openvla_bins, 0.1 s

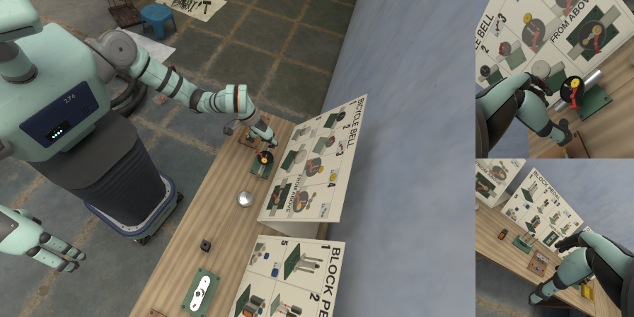R -289 131 366, -8 47 88, 84 51 -20, 81, tips 13 -10 103, 18 89 104, 3 90 105. L 78 -46 777, -4 44 89, -95 -29 10, 32, tips 12 -9 93, 12 -70 94, 6 -36 62. Base. Camera 751, 7 -47 -88

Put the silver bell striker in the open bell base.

128 128 128 128 128 128 255 128 128 128 128 128 128 128 128 128 124 118 139 126 131 134 109 128 128 128 128 128 128 128 128 128 128 128 128
